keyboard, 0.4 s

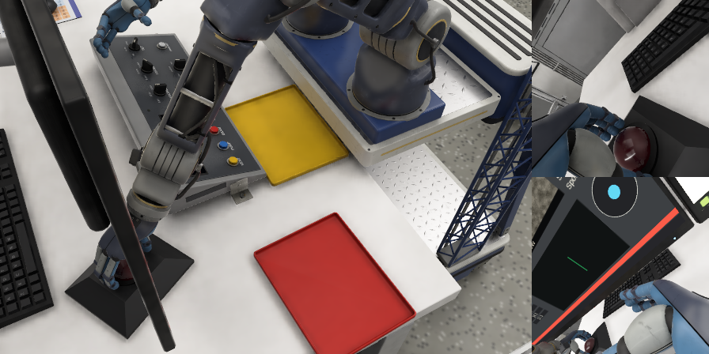R -262 601 811, 28 -5 -96, -91 31 -28, 81, tips 13 -10 103, 18 89 104, 3 90 105, -11 90 102. L -224 760 424, -4 100 -4, 71 5 71, 63, tips 13 -1 104, 18 -77 105, 3 -77 105, -10 -78 102. Camera 1565, 0 79 62, 100 0 0

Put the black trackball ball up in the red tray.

L> d9 r1 w10 i2 l2
